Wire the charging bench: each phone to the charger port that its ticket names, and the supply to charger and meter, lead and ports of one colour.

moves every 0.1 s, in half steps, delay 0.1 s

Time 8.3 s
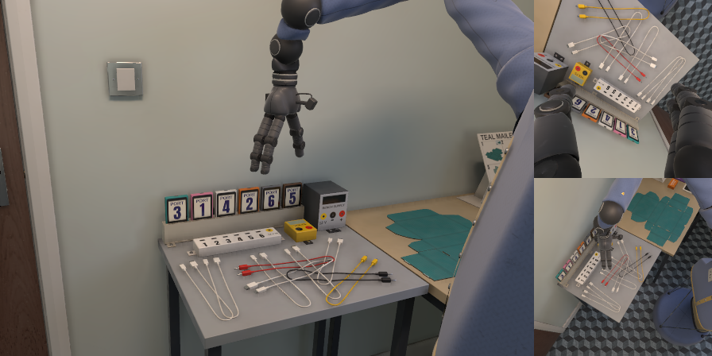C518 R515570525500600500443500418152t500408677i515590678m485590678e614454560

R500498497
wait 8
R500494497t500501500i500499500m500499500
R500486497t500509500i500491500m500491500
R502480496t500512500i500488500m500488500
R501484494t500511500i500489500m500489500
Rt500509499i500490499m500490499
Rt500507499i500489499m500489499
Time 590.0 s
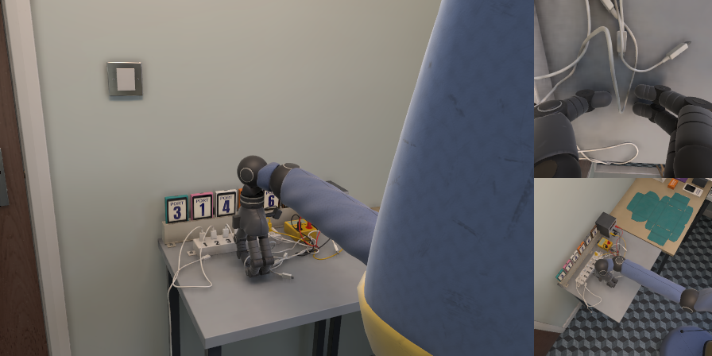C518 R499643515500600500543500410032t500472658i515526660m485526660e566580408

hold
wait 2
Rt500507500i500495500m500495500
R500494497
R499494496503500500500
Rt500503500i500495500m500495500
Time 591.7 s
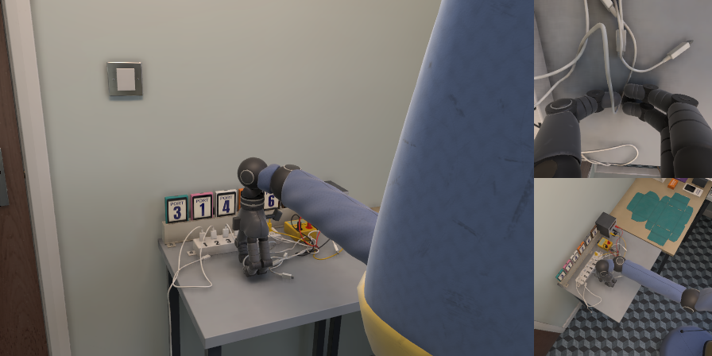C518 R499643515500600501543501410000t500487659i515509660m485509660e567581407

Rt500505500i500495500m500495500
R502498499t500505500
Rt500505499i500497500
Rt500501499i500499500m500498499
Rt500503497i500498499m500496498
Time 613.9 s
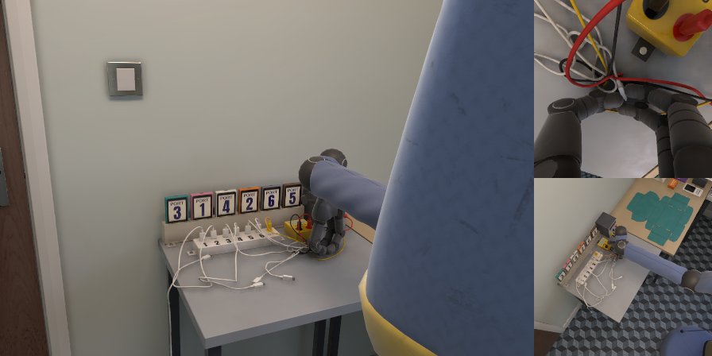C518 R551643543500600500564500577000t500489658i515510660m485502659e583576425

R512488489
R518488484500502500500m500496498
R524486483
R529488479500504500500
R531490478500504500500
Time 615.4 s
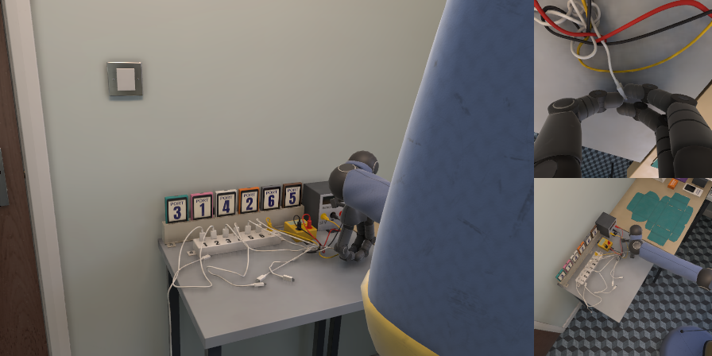C518 R569640531500600500572500569000t500489658i515510660m485501659e605582416

hold
hold
hold
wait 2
R503496493502502499500
R506496491502504499500e500498503
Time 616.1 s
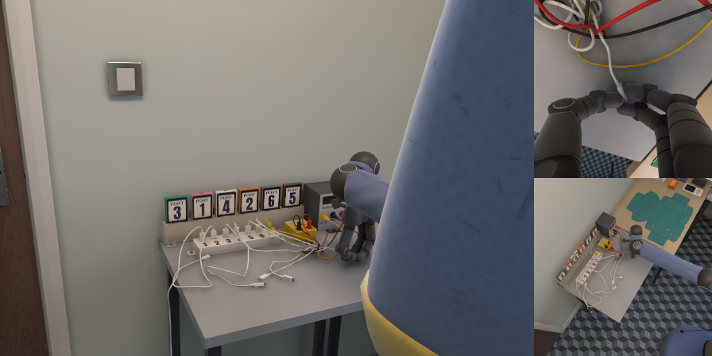C518 R569640530500600499572500569000t500489658i515510660m485501659e605583415

R510496486501506502500e504500499
R512496482501510502500e507502495
R515498477500512500500e513504491
R517496476500512500500
R515498477500512500500
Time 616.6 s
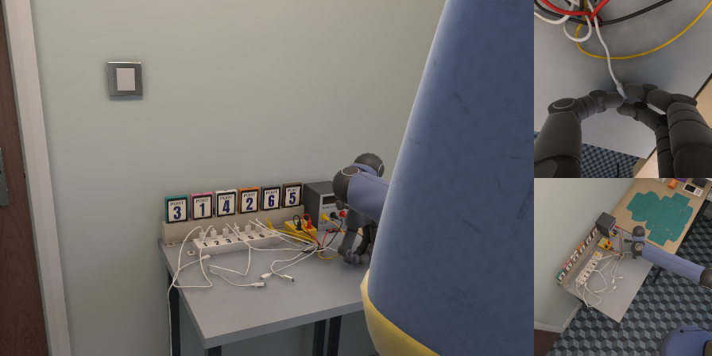C518 R572641526500600500577500563000t500489658i515510660m485501659e610583413

R512498479500510500500e507508483
R510498483500506500500e500508483
R506496488500504500500e495506486
hold
R502498496
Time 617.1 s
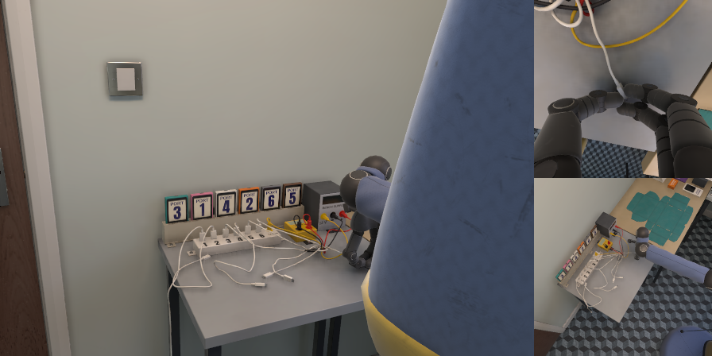C518 R574641523500600500581500558000t500489658i515510660m485501659e612585409

hold
hold
hold
R503496498500498500500
R507496500500494500500
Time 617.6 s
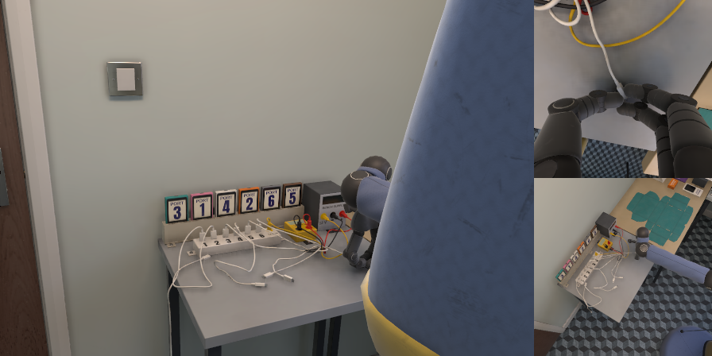C518 R575641523500600500581500559000t500489658i515510660m485501659e613585409

R513496505500488500500
R519496509500484500500
R523496511500480500500
R524496513500476500500
R526496513501476502500
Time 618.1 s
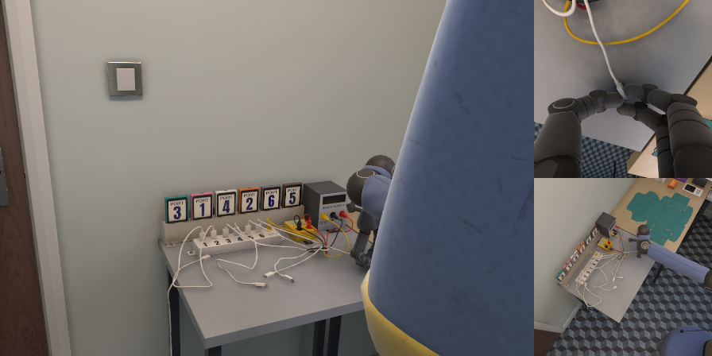C518 R580641526500600499569500572000t500489658i515510660m485501659e612585409

R526494516503478500500
R526496516502478499500
R526496516502480499500
R523496515500484500500
R518496512500486500500
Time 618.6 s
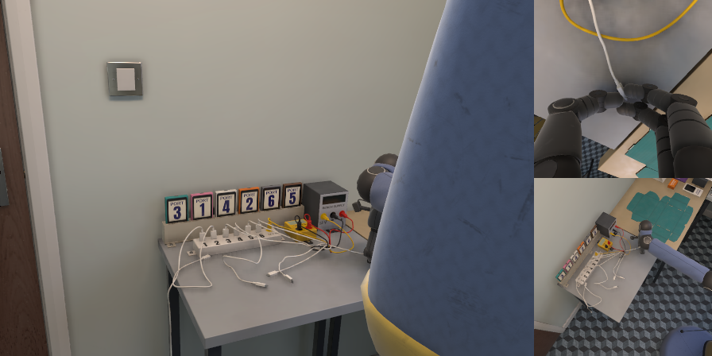C518 R586641530500600500557500582000t500489658i515510660m485501659e610585409

R516496508500490500500
R510496503502494499500
R506494501
hold
hold
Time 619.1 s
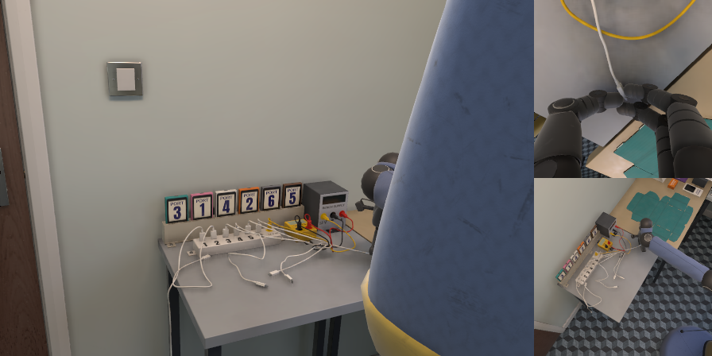C518 R588641532500600500552500585000t500489658i515510660m485501659e610585410

hold
hold
hold
R497496495498504504500
R489496491495508506500
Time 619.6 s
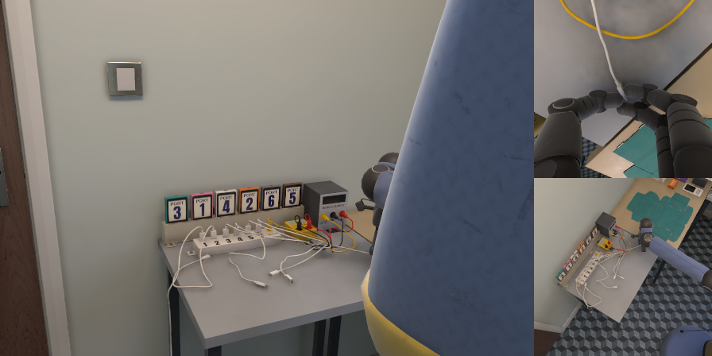C518 R588641532500600499553501585000t500489658i515510660m485501659e609585410

R479496488491516509500
R470494485487524509500
R463494482485530513500
R461494479483532517500
R459496477483532517500
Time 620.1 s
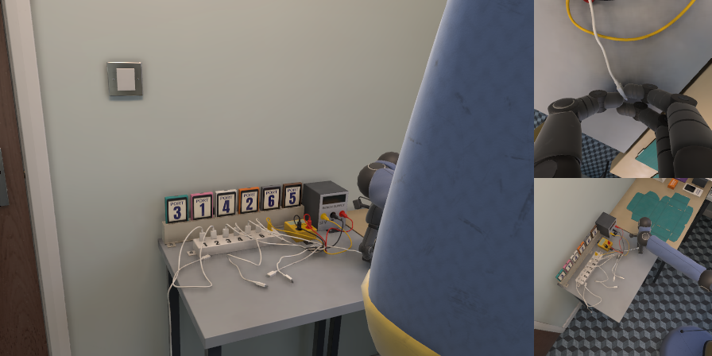C518 R580641528488599489569516570000t500489658i515510660m485501659e604584413

R462498481484530516500
R466498483488524514500
R475498486491520511500
R483498490493514507500
R489498491496508505500t500505497i500495497m500497498e473498500
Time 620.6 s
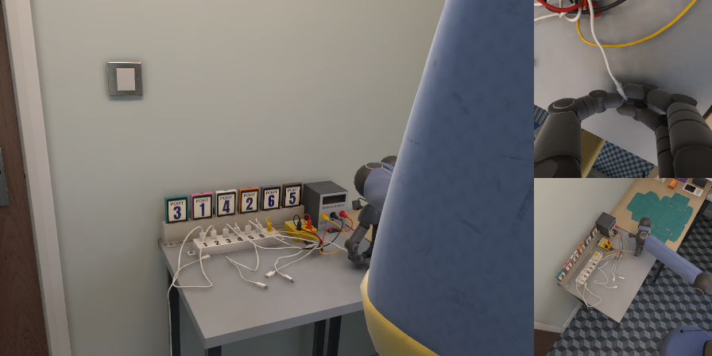C518 R572641524473595483580532551000t500489658i515510660m485501659e597583413

Rt500502499i500498499m500499499e478498501
R498498497498502501500t500499500i500501500m500501500
Rt500498500i500502500m500502500
R500496497500500500500t500496500i500503500m500503500
Rt500495500i500504500m500505500
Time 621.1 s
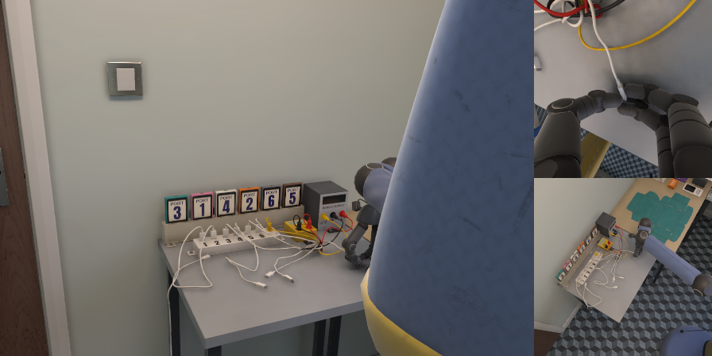C518 R571641524472594483580533550000t500486658i515512661m485503659e595583413

R500496497t500487500i500512499m500518500
Rt500490500i500510499
Rt500495500i500510499m500513501
Ri500507500m500506501
hold
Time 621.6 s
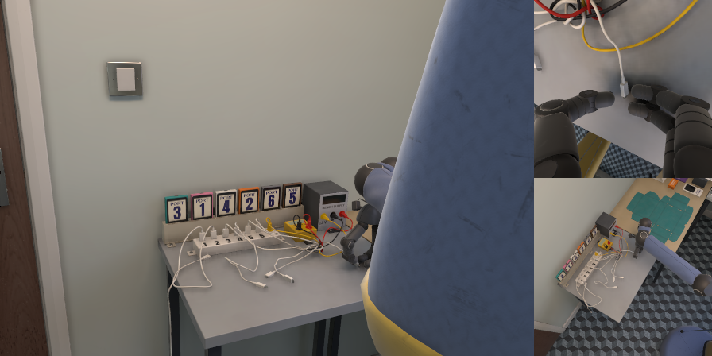C518 R571641524472594483580533550022t500477658i515523659m485520660e595583413

Ri500504501
R502498499m500502500
R504498499i500502501
R507496503i500501502m500502501
R508490501
R507482503502500499500i500500502
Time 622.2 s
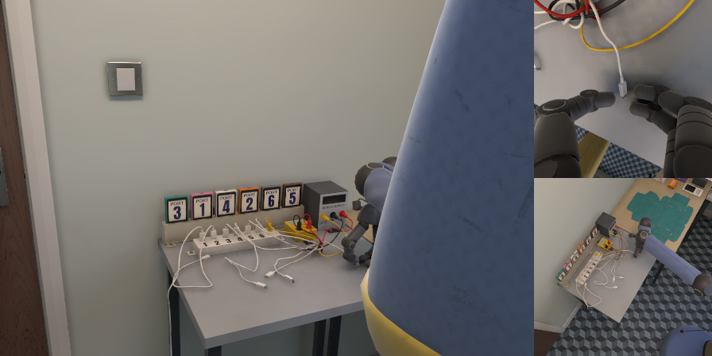C518 R572640524472594483580533550024t500477658i515525661m485522660e595583413

R504472499508500487500i500497500m500499500
R500462497515500477500i500496499
R495456493523500464500
R493458493525500460500
R494474492517500473500
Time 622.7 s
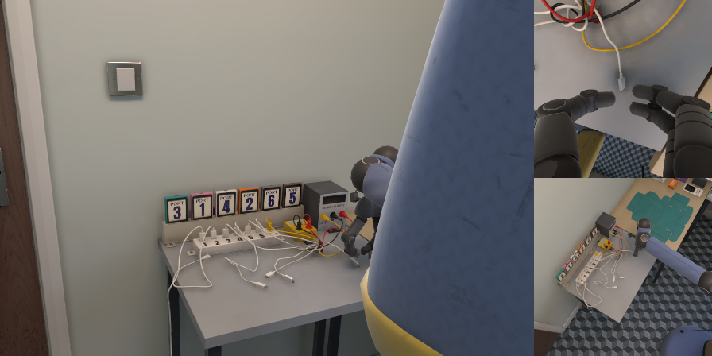C518 R572633525492600495584509553022t500477658i515522660m485522660e613583412

hold
R499496498
hold
hold
hold
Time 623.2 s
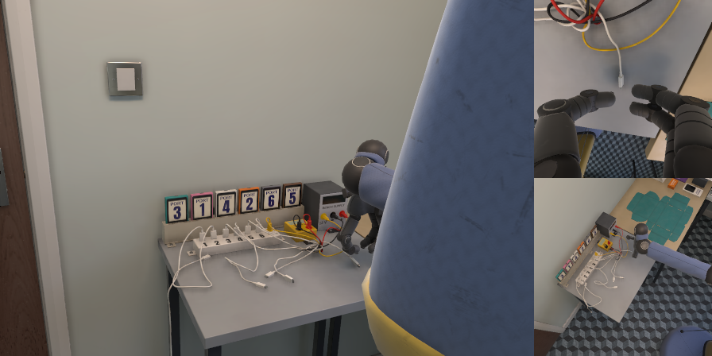C518 R572631524500600500585500553022t500477658i515522660m485521660e617583412

hold
R491486494500504500500i500499500m500499500
R479476491500508500500t500502499i500497499m500497499
R459464487500514500500t500501500i500499500m500499500
R440456481500520500500t500503499i500497499m500497499e493496517
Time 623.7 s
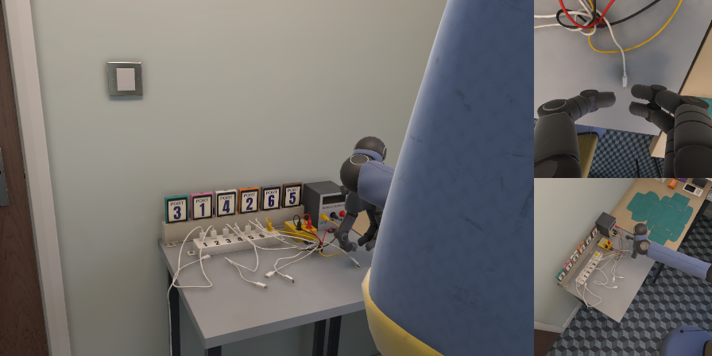C518 R567627523500600500588500548019t500478658i515520660m485520660e619582415

R421456475500520500500t500500501i500499500m500499500e482496516
R405464470500520500500t500503499i500497499m500497499e465500510
R392476469504530495500t500500501i500500501m500501501e463494521
R384488465507544493500m500501500e468486535
R386494464509544491500e467480543
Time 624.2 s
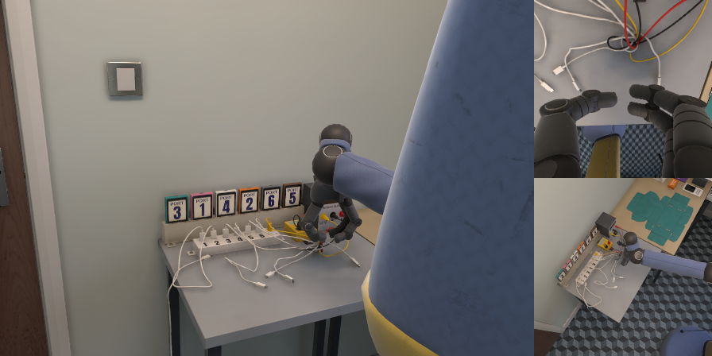C518 R542621516504600503597495523017t500480658i515519660m485519660e614580421

R387496465507536493500i500501500e449488529
R388496467506524498500e435496512
R392500466503522505500e424502500
R410510471498550511500
R432524477494580516500
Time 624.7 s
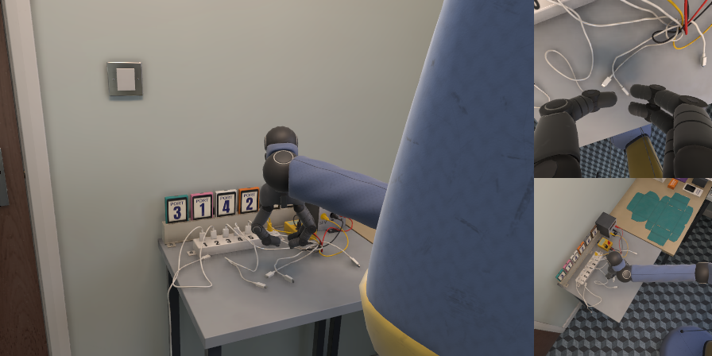C518 R515622508506600504599494491018t500479659i515520660m485519660e600577425

R459534487495580513500e434514466
R480538492497560510500e445518458
R493534493498532504500e464512467
R499522496501512502500
R500508497
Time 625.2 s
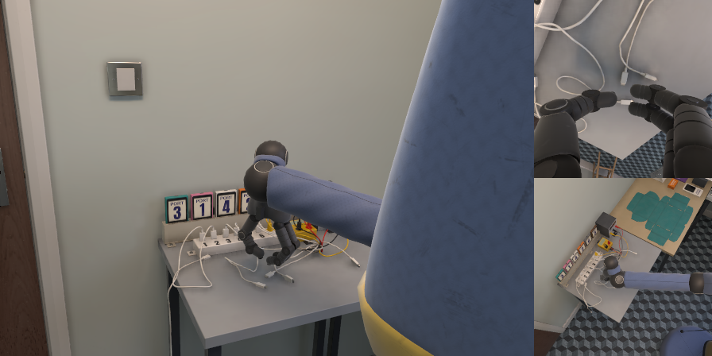C518 R509631506499600499585500448018t500479659i515520660m485519660e589580418

hold
hold
hold
hold
R501504502502510499500t500499500
R503512505502520499500
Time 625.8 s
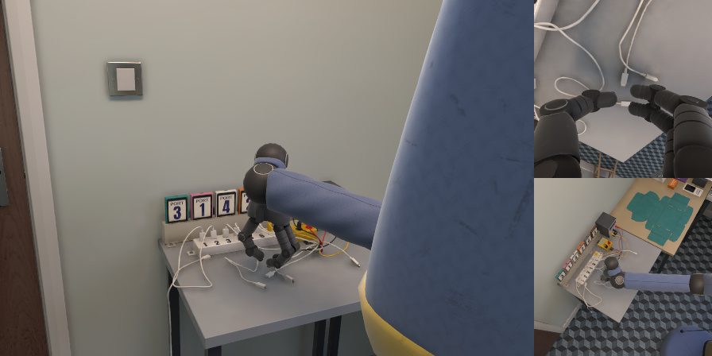C518 R509632507500600500584501446018t500479659i515520660m485519660e589581418

R506522505499524498500
R507528507499522498500
R506532505502518499500
R503532500502514499500
R500526497502508499500
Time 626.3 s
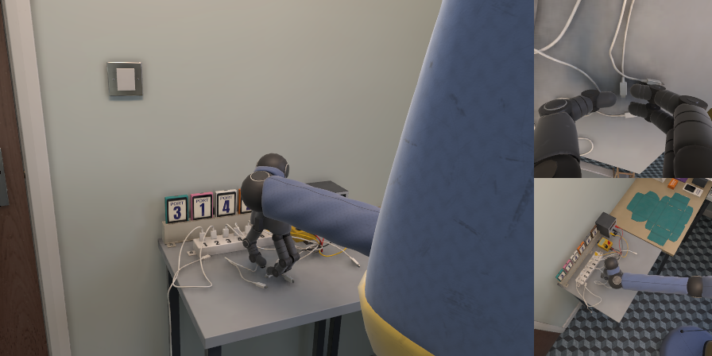C518 R510640508500600500573500432018t500479659i515520660m485519660e583581415

R502516499
R500508497
hold
Ri500501500
hold
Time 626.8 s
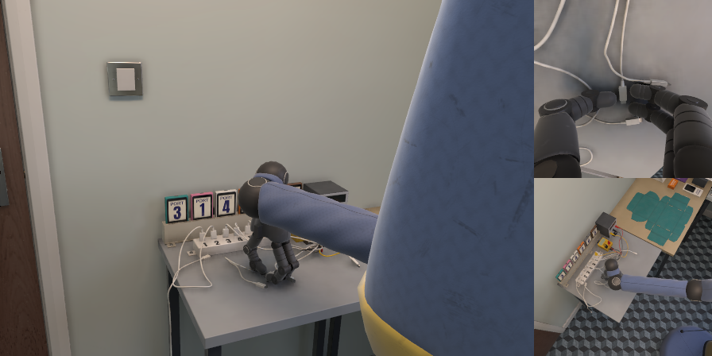C518 R510643509501600500572500431018t500479659i515520660m485519660e581581414

hold
Rt500504500i500496500m500496500
R500494497t500505500i500495500m500495500
R500494497500500503500t500505500i500495500
Rt500504500i500495500m500495500
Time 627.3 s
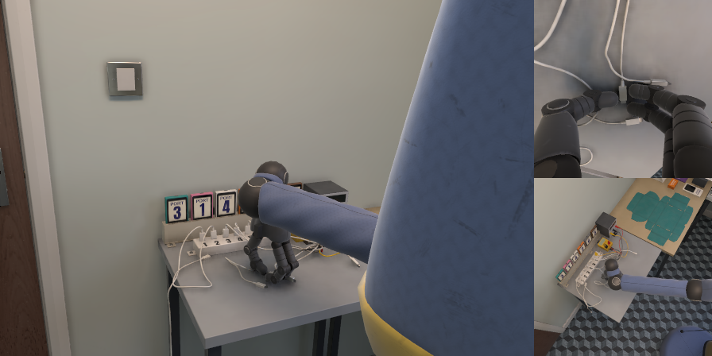C518 R510643509499600500572500431009t500483659i515516660m485515660e581582413

R500496497500500500500t500503500i500495500m500495500
Rt500503500i500495500m500495500
Rt500504500i500495500m500495500
Rt500501499i500499499m500499499
Rt500503497i500497498m500497498
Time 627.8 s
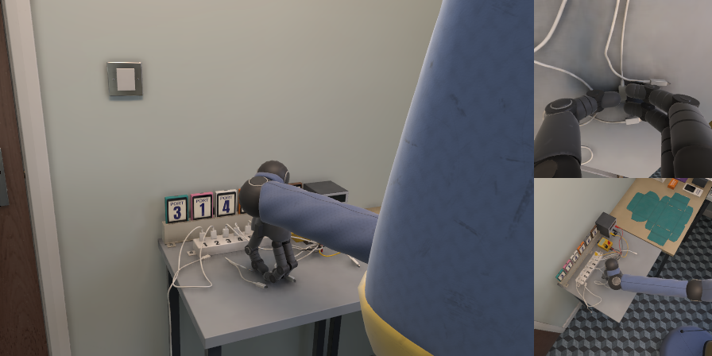C518 R510643509500600500572500431005t500485659i515512661m485512661e581582413

Rt500506495i500495496m500495496
hold
Rt500508496i500494497m500494497
R500498497i500493497
Rt500508495i500492496m500494497
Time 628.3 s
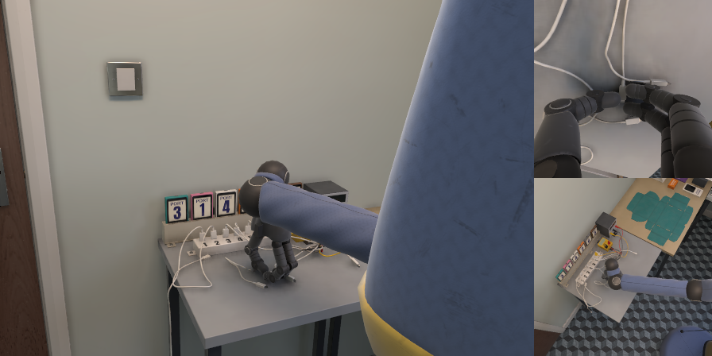C518 R510643509500600500572500431004t500485659i515512660m485511660e581582413

R498494494t500509495i500491496m500493497
R496490491
R493484483
R489480478500498500500t500510494m500493496
R486478470500494500500e510506490
